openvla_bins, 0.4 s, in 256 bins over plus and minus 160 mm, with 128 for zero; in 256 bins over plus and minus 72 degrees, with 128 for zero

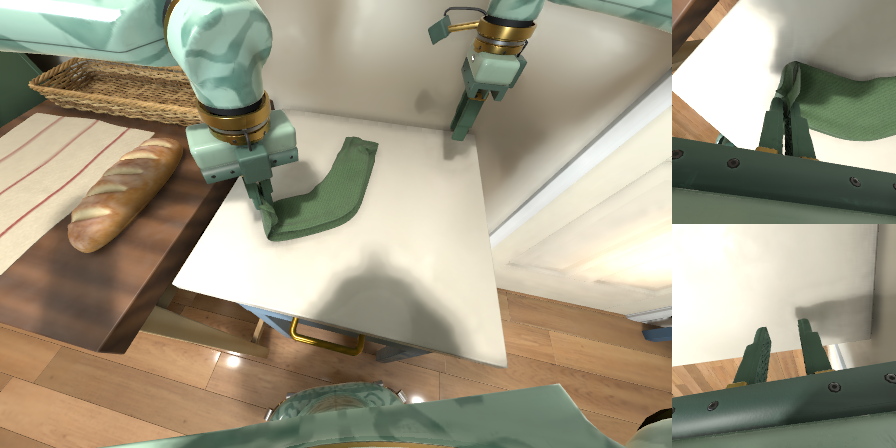R 227 -178 429, -2 62 79, 23 -76 60, 30. L -113 -39 354, -7 57 82, 90 -33 30, 5. Base. Head -6 57. Camera 1164, 0 -54 -84

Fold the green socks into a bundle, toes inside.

128 128 128 128 128 128 70 168 109 145 117 106 125 0 128 128 128 128 128
